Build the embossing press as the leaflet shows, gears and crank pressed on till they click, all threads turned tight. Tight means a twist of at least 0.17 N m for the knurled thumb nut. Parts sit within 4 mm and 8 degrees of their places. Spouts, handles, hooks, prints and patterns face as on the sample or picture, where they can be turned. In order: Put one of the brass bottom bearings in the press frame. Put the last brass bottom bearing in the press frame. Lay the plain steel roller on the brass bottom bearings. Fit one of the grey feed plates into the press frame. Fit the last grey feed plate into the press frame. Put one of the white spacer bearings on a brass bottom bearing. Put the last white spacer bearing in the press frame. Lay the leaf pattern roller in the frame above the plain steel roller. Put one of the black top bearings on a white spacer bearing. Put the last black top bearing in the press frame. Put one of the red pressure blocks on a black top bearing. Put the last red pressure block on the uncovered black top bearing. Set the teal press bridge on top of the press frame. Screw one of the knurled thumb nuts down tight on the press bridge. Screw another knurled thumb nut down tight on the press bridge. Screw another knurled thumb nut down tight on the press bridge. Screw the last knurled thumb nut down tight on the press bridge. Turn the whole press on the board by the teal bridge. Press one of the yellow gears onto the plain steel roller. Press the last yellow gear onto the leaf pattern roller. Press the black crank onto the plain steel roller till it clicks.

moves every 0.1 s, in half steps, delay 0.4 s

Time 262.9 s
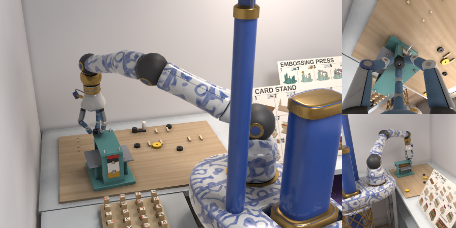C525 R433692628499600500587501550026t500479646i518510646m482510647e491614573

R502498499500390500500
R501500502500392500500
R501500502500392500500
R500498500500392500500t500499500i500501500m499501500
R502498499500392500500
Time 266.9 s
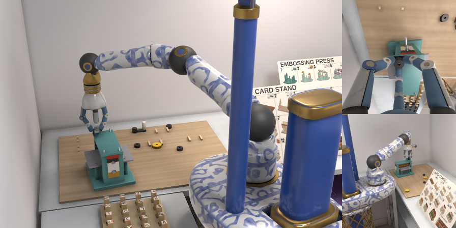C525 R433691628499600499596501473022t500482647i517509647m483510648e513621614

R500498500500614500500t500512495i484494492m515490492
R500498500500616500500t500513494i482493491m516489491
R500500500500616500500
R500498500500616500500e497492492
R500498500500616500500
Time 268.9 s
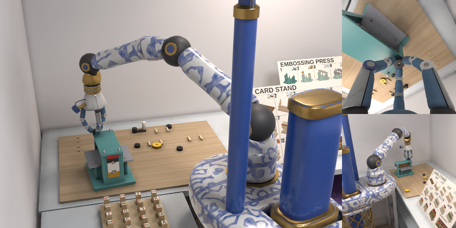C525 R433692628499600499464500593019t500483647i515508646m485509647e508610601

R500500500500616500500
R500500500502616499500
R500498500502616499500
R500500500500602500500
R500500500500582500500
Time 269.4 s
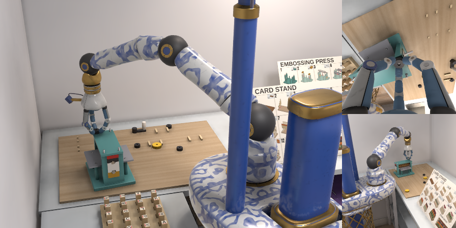C525 R433692628499600499567502575019t500483647i515509646m484509647e505608597

R502500499500572500500
R502502499500566500500e481500465
R502502499499556498500e461510437
R502502499501548497500e451524422
R503502501502544499500e446540418
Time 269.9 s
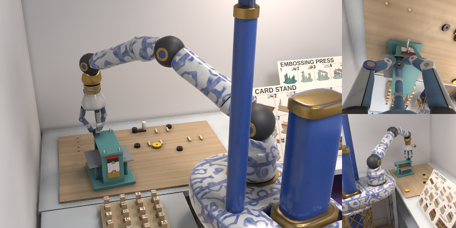C525 R433692628499600499599501486019t500483646i515509646m484509647e502607592

R500498500503532501500e458540436
R499498498i485493492m517491491
R500498500500502500500t500511495i487493493m515491492
Rt500509495i488494494m513492493
Rt500509496i489495495m512492494
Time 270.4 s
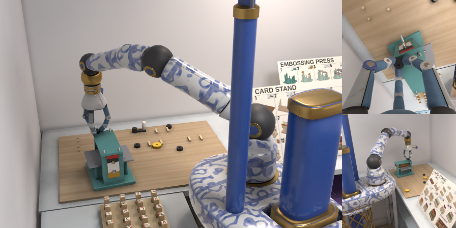C525 R433692628499600499578500438019t500483647i514509646m484508647e493611576

hold
Rt500506497i492496496m509495496
R500500500500496500500t500502499i497499499m503498499
R500500500500486500500t500499500i501500500m499500500
R500500500500464500500t500499500i501501500m499501500
R500500500500440500500t500498500i501501500m499501500
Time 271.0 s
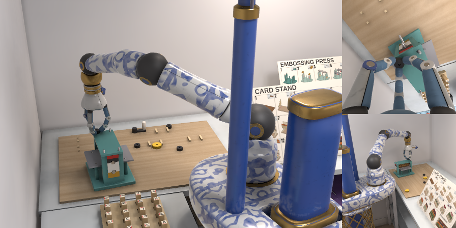C525 R433692628499600500574501433019t500483646i515509646m484509647e490614572

R500500500500416500500t500498500i502501500m499502500
R502500499500398500500t500497499i502500499m498502499e505492507
R502500499500392500500
R500498500500390500500t500499500i501500500
R500498500500392500500
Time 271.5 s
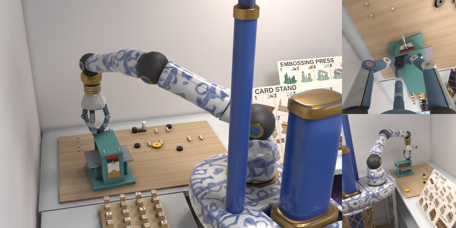C525 R433692628499600500589501455024t500481647i517511647m482510647e491613574

R500500500500392500500t500499500
R500500500500392500500t500499500
R501498502500392500500
R500498500498392501500
R502500499498390501500
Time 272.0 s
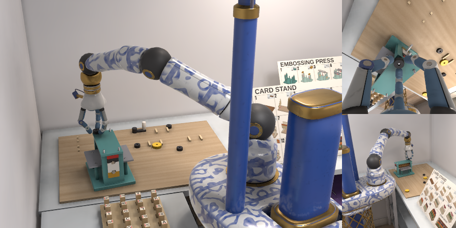C525 R433692628499600500586501551028t500478646i519511646m480512646e493611577

R502500499500390500500
R500500500500392500500e507498510
R500500500500392500500
R500500500500392500500
R500498500500392500500
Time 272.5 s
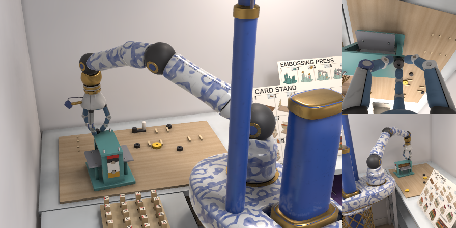C525 R433692628499600500499500600029t500477646i519511646m480512646e496608581

R500498500500390500500
R500500500500392500500
R503500501500392500500
R501500502500392500500
R500498500500392500500
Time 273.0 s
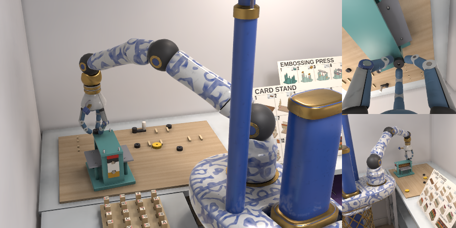C525 R433692628499600500414499550029t500477646i519511646m480512646e499607585

R500498500500392500500
R500500500500392500500
R500500500500392500500
R500500500500390500500
R500500500500390500500e505502511
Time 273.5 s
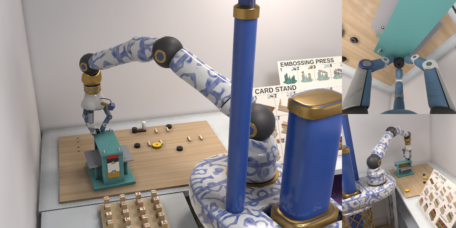C525 R433692628499600500413499451029t500477646i519511646m480512646e502607590

R500500500500392500500
R502500499500392500500
R503500501500392500500
R500500500500392500500
R500500500500398500500
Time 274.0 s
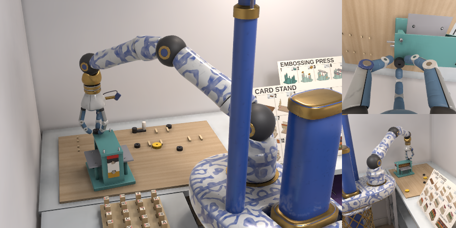C525 R433692628499600499498499400029t500477646i519511646m480512646e504607594

R501500497500424500500e516512530
R502502499500450500500e526530552
R500502500500462500500e532552568
R500498500498466501500e532570570
R499494503499480503500e521554548
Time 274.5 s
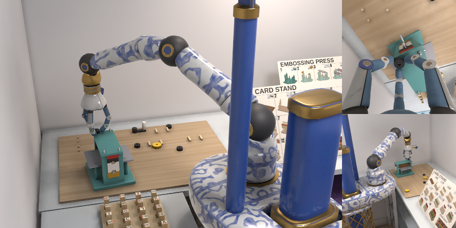C525 R433692628499600499584500445029t500477646i519511646m480512646e506609599

hold
hold
R499500498
Rt500501500i498499500m502499500
R500500500500502500500t500504500i496498500m504497500
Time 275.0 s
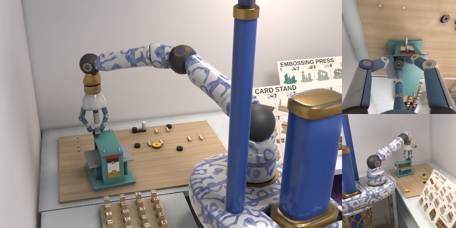C525 R433692628499600499598501478029t500477646i519511646m480512646e514621614

R499500498500504500500
R500500500500508500500t500504500i496498500m504497500
R500498500500516500500t500504500i500499500m500499500
R500498500500536500500t500501500i498498499m503498499
R500500500500558500500t500506497i491495495m509494495
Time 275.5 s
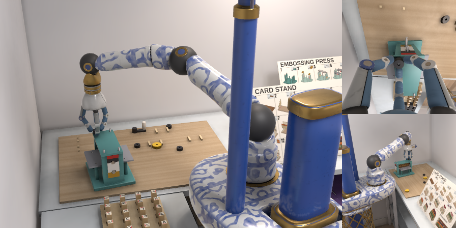C525 R433692628499600499597501477024t500480646i517510647m482510647e514622614

R500500500500584500500t500510495i484492492m515491492
R500500500500606500500t500512494i482492490m517490490
R500498500500614500500i483492491m516490491e498492494
R500498500500614500500m515490491
R500498500500616500500
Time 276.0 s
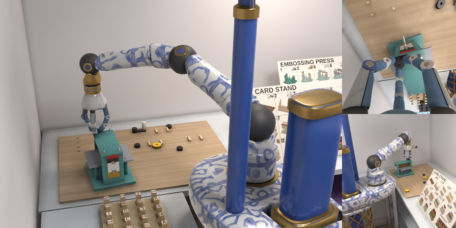C525 R433692628499600499583500445020t500482646i516508646m484510647e513621613

R500498500500616500500
R500498500500616500500
R500498500500616500500
R500498500500616500500
R500498500500614500500e496492491
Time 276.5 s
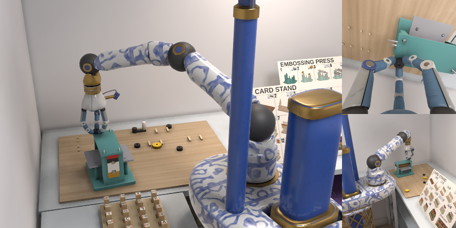C525 R433692628499600500490499400019t500483646i516508646m485509646e512617611

R500498500500614500500i483493491
R500498500498616501500
R500498500500616500500
R500498500500616500500
R500498500500616500500
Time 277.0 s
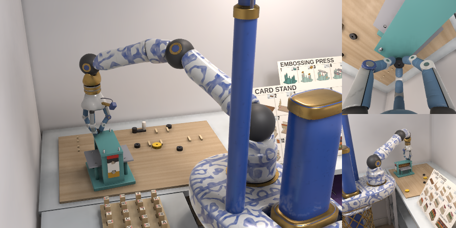C525 R433692628499600500407499463019t500483646i516508646m485509646e511614607

R500498500500614500500
R500498500500614500500e495494489
R500498500500616500500
R500498500500616500500
R500498500500614500500
